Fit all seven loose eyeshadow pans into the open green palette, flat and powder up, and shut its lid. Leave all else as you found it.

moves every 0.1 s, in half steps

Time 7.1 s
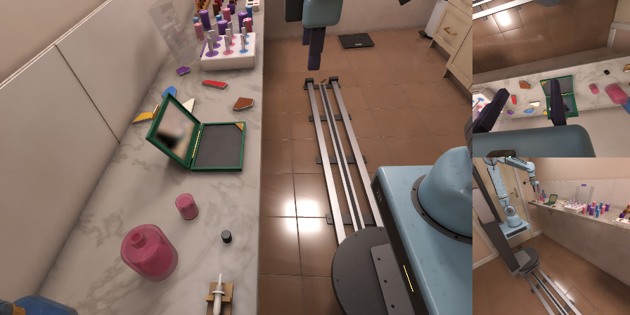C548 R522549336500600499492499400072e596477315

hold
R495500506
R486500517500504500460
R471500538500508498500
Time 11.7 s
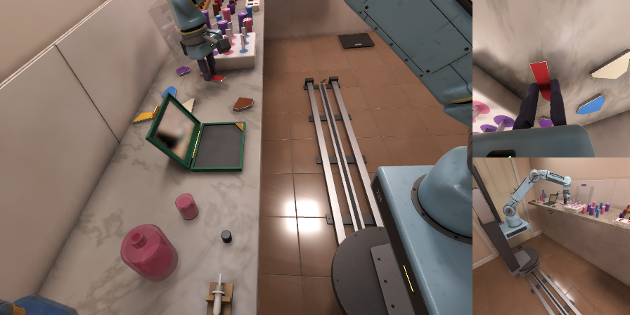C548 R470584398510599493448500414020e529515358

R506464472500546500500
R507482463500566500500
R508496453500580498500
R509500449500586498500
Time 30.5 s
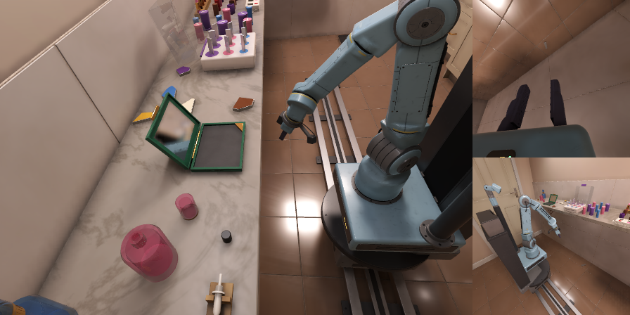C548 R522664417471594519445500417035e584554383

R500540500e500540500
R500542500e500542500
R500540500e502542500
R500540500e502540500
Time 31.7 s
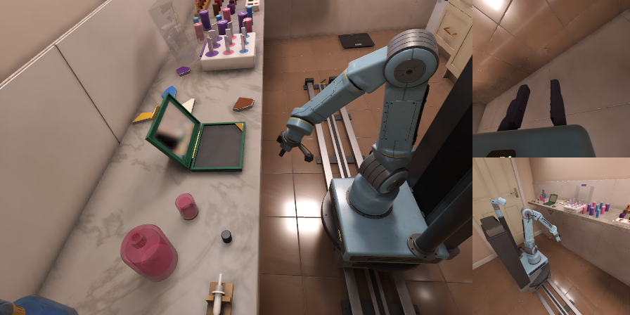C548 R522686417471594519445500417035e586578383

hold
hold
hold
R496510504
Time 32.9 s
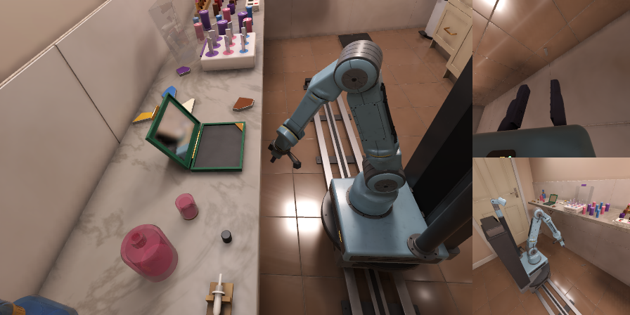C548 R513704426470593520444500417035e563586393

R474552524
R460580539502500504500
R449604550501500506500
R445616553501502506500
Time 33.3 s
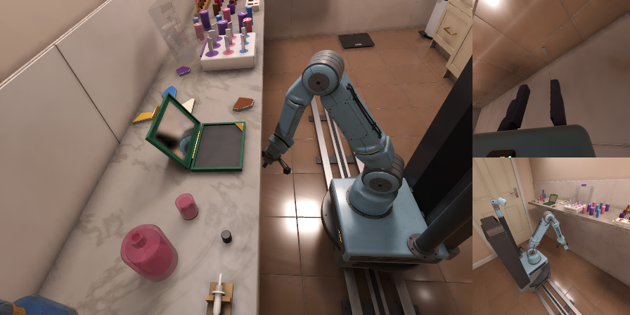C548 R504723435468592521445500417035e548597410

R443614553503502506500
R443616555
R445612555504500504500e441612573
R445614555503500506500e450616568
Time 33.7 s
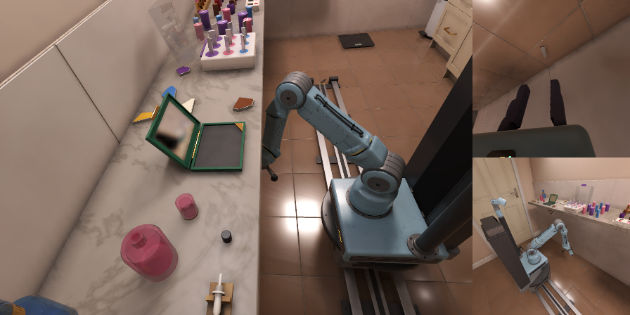C548 R491748447465591524444500417035e532621427

R445616555e453620556
R445616555504502504500
R445614557504502504500
R445612555504500504500
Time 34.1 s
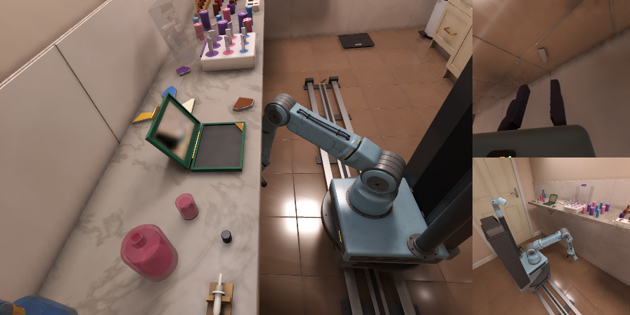C548 R479773459462589525444500417035e523647438

R447612556504500504500
R447614556504502504500
R451602552504502504500
R458588544504500502500
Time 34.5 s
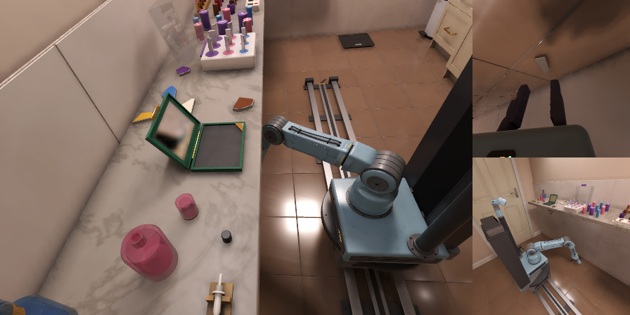C548 R468797471460588527443499418035e519676442

R467566535504500502500
R476544522
R487526513
R493510505
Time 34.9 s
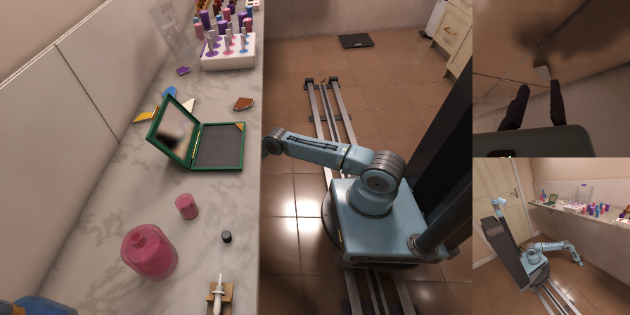C548 R463805475459587528443500418035e519690441

hold
hold
hold
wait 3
R496504504
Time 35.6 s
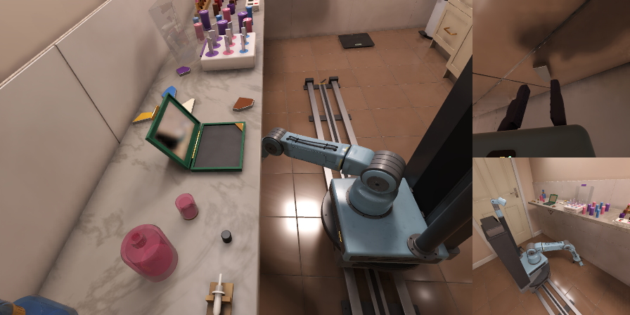C548 R463805475459587528443500418035e519691441

R493510507500498500500
R495518508
R495524506500498500500
R495528506500498500500
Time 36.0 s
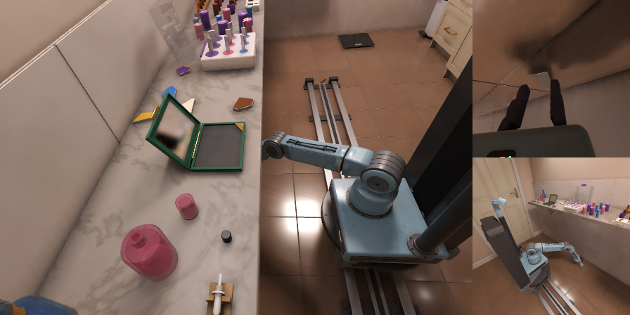C548 R462810476459587527445500417035e520696441

R495524506
R500520504
R500514502
hold
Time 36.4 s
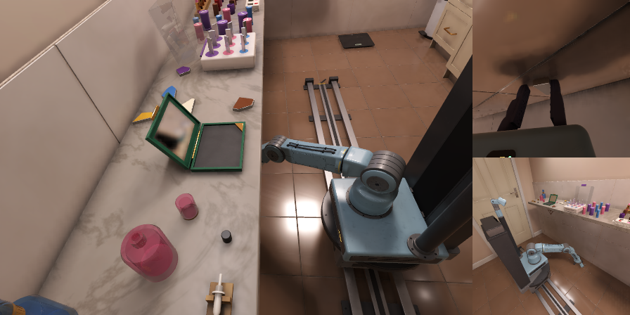C548 R461814477459587527445500417035e521702440

hold
hold
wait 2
R500500500500498500483
hold
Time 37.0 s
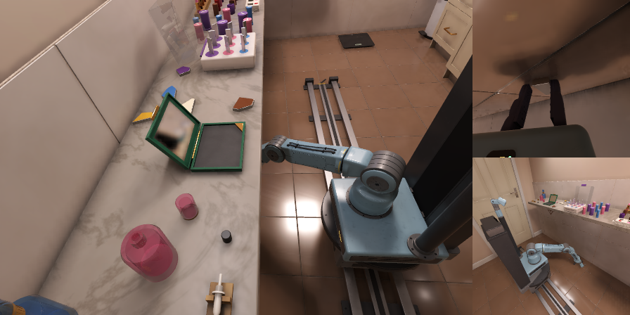C548 R461813477458587527446500416027e521702440

hold
hold
hold
R500500500500500500495
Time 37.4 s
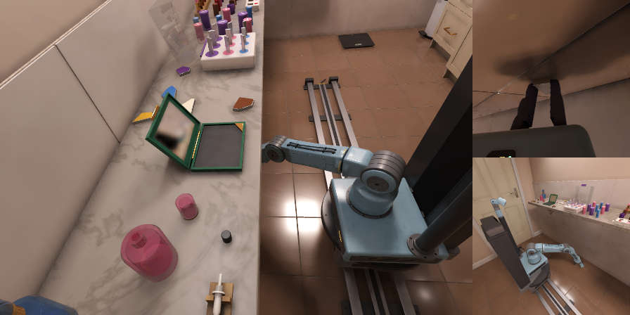C548 R461813477458587527446500416022e521702440

hold
hold
R500492500
R502482500
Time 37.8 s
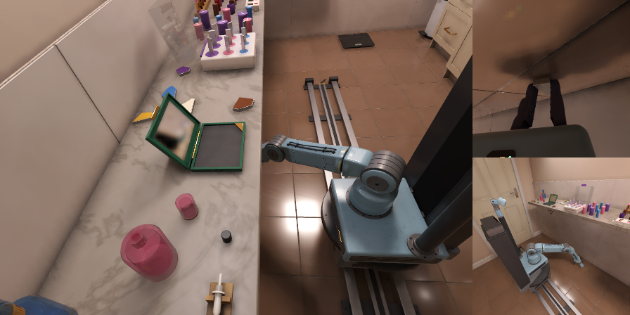C548 R461812477458587527446500416022e521701440

R506466499
R512450497
R520428496
R531416493
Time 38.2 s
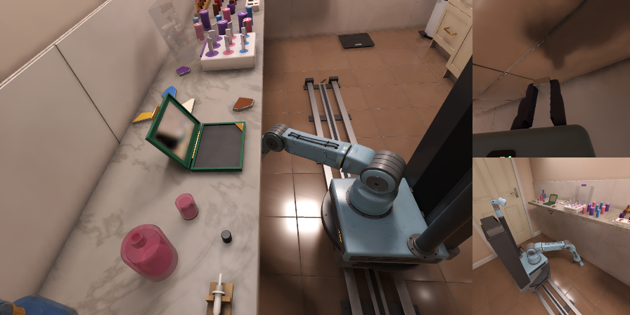C548 R465800476458587527445500416022e521688443

R543400490500496500500
R551396488498490498500
R556392483497482494500
R558392477495474490500
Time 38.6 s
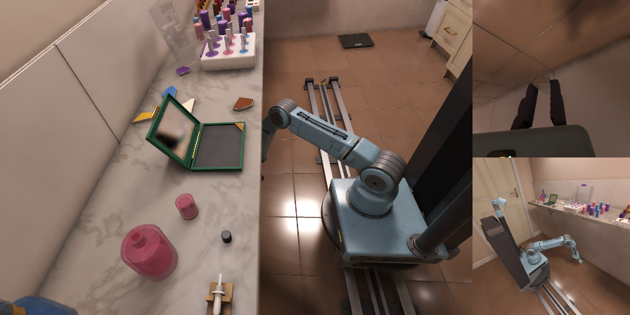C548 R477777473459588522454501411022e527661449

R561390473493466487500
R561394471493460485500
R563390467494456481500
R561392463494454479500
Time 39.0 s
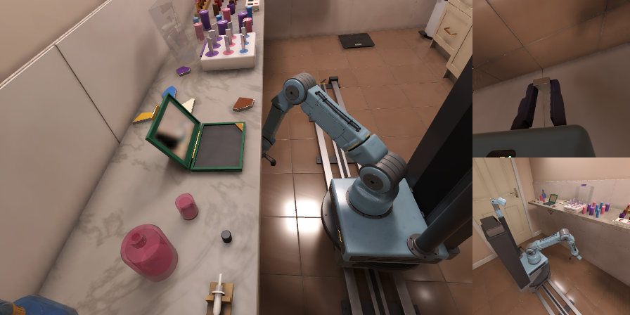C548 R491753466466594507481501402022e541636452

R562392461498454480500
R564390459500452480500
R564392457500452480500
R564392455502454480500e563410451
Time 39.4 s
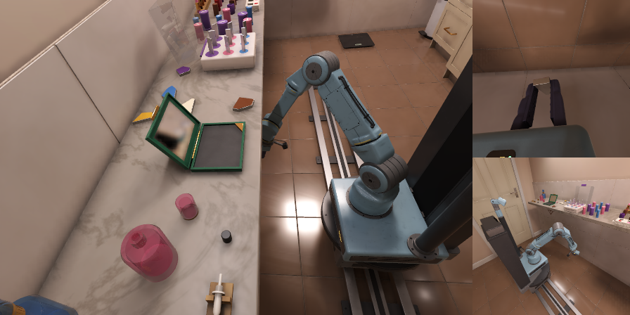C548 R505729457479598497516501401022e556614446

R563392451504454480500e558412437
R563390447506454480500
R563390445508454481500
R561390443508454481500
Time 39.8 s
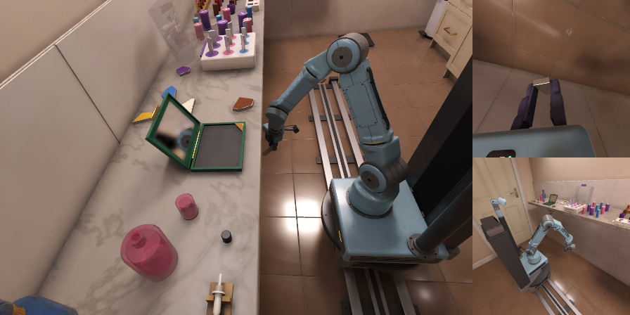C548 R519706446494600498548501412022e570595430

R559390441510454481500
R560390439512454483500
R555398441511454485500
R551406444513456485500
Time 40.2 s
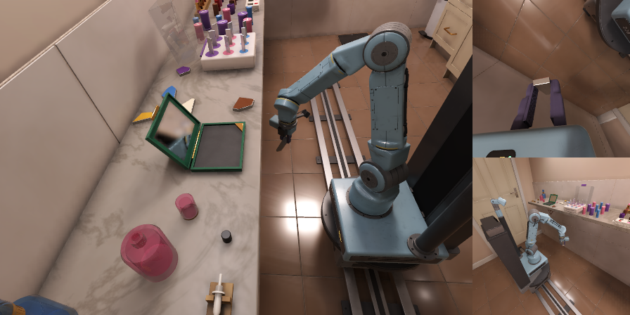C548 R532683433505600507575501433022e584582406

R542422452511464487500
R532440461509472491500
R520458474507480495500
R511476485504488496500
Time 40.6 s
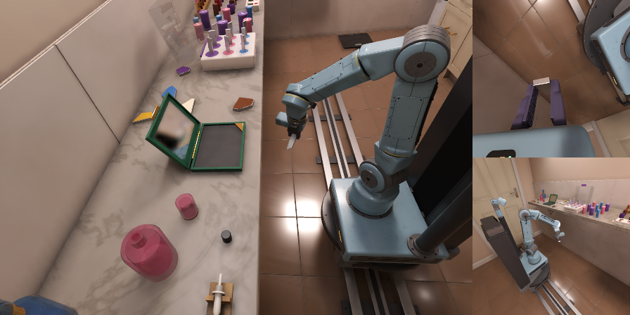C548 R538671425508599515586500449022e593578386

R505488492
R500496498
hold
R500500502500498500500
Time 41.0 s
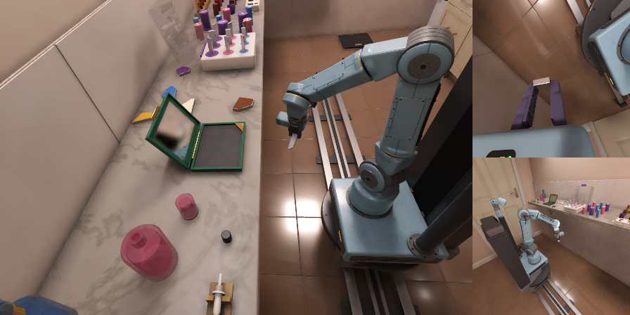C548 R538670424509599515587500450022e594578384

hold
R500500500
hold
R500496500
R500490500e500492500
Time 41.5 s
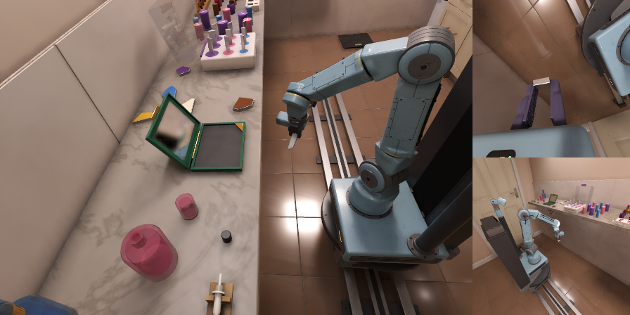C548 R538670425509599515587500451022e594578384

R500484500e500482502
R500478500e498476502
R500474500e498472502
R500466500e500464500
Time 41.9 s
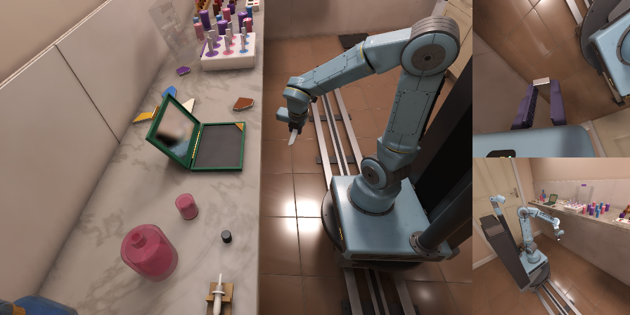C548 R538664425508599515587500451022e594573384

R500460500e500460500
R500454500e502458498
R500450500e503460494
R500452500e503460494
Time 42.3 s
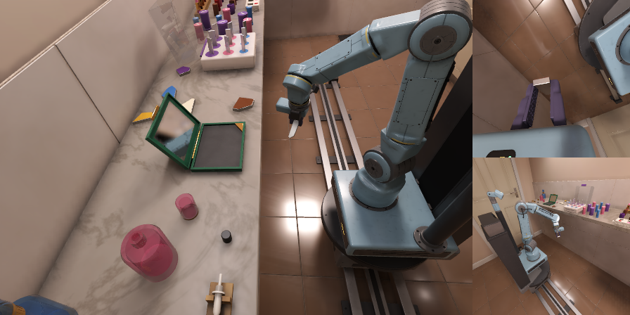C548 R538654425508599515587500451022e595564383

R500460500e500462500
R500460500e500460500
R500458500e500458500
R500458500e500458500
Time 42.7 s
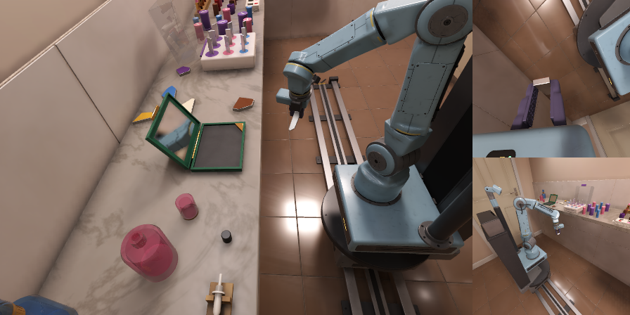C548 R538645425508599515587500451022e595555383

R500458500e500458500
R500458500e500460500
R500460500e500460502
R500464500e498460502
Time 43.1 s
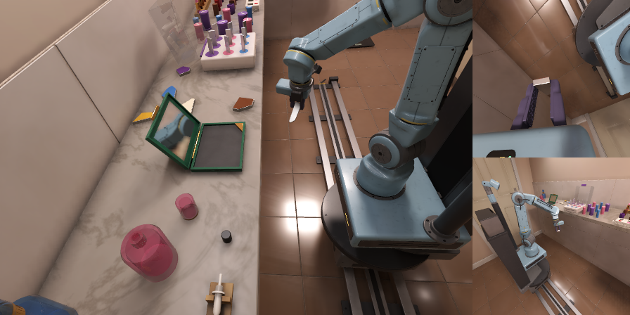C548 R538636424508599515587500451022e595546383

R500460500e498460500
R500460500e500460500
R500460498e500460502
R500462500e500460502
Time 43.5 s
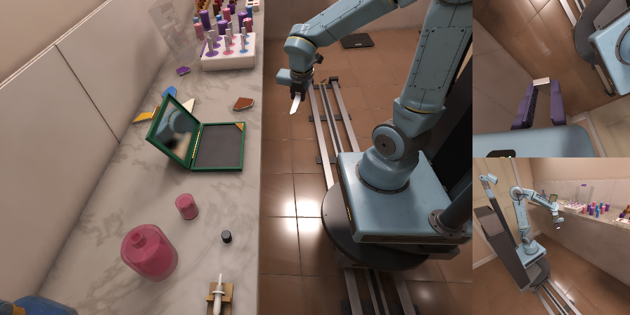C548 R538627424508599515587500451022e595537383

R500458500e500460500
R500458500e498460500
R500460500e498460500
R500462500e498460502
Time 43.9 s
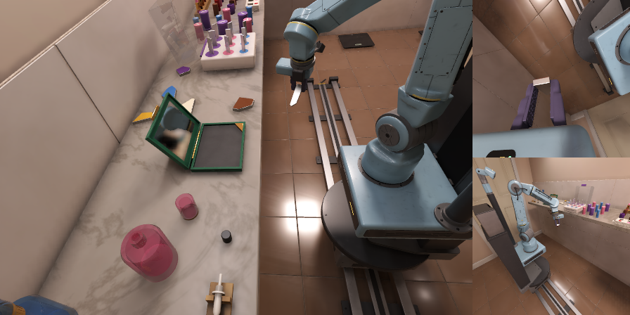C548 R538618424508599515587500451022e595528383

R500458500e500458500
R500458500e500458500
R500456500e500458500
R500458500e500458502
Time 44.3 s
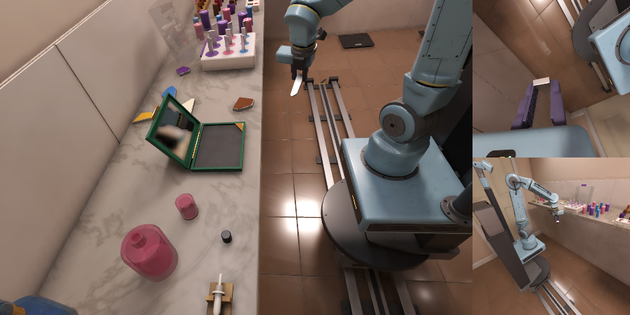C548 R538608424508599515587500451022e595519383

R500458500e500458500
R500462500e498460502
R500458500e498458500
R500458500e500458500
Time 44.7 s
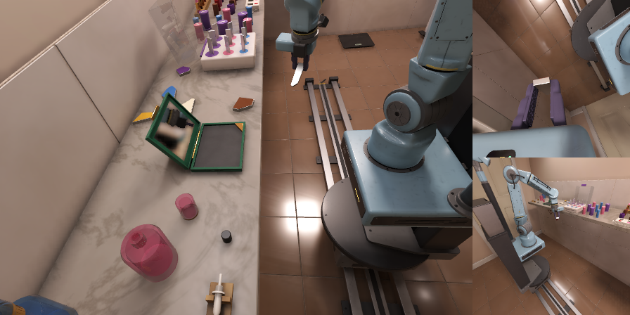C548 R538599424509599515587500451022e595509383

R500458500e500458500
R500458500e500458500
R500458500e500458500
R500458500e500460500
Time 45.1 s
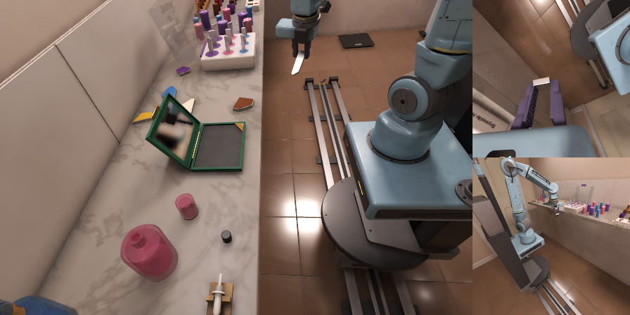C548 R538590424508599515587500451022e595500383

R500460500e500460500
R500460500e500460502
R500460500e500458502
R500460500e498460500
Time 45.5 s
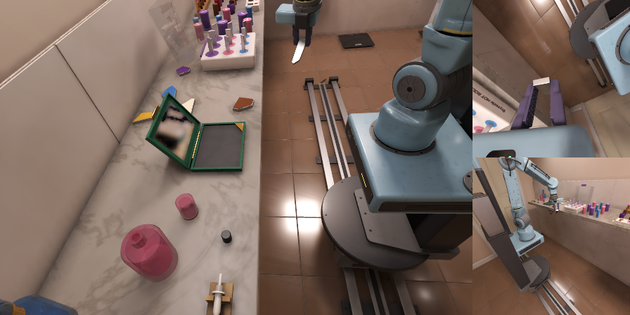C548 R538581424508599515587500451022e595491383

R500460500e498460500
R500462500e498460502
R500466500e497460506
R500472500e497462508
